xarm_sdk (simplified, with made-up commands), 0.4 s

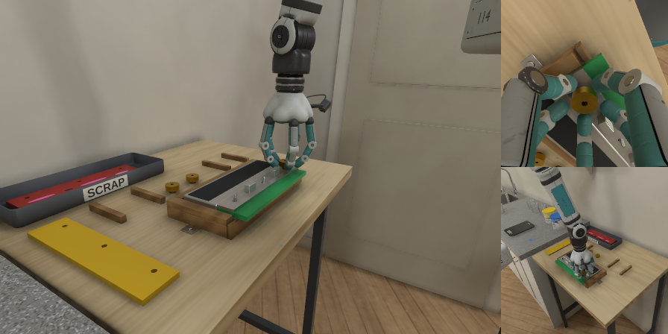R 410 -237 63, -1 1 -100, 29 96 0, 37, tips 0 -27 146, 26 -8 147, 16 21 147, -15 21 147, -25 -9 147. Base. Camera 367 396 258, 18 -93 -32, -98 -20 3
arm.set_servo_cartesian([410.1, -237.4, 63.1, 179.8, -0.4, 163.2])
arm.set_gripper_position(198)
arm.move_thumb(0.0, -26.6, 146.5)
arm.move_index(25.5, -8.2, 147.0)
arm.move_middle(15.6, 21.3, 146.6)
arm.move_ring(-15.4, 21.2, 146.6)
arm.move_little(-25.2, -8.5, 146.7)
base.move(0.0, 0.0, 0.0)

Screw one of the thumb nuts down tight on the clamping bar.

arm.set_servo_cartesian([409.9, -237.6, 62.8, 179.9, -0.2, 211.9])
arm.set_gripper_position(156)
arm.move_thumb(0.0, -21.6, 146.5)
arm.move_index(19.5, -6.2, 147.0)
arm.move_middle(12.7, 17.3, 146.6)
arm.move_ring(-12.4, 17.2, 146.6)
arm.move_little(-20.2, -6.5, 146.7)
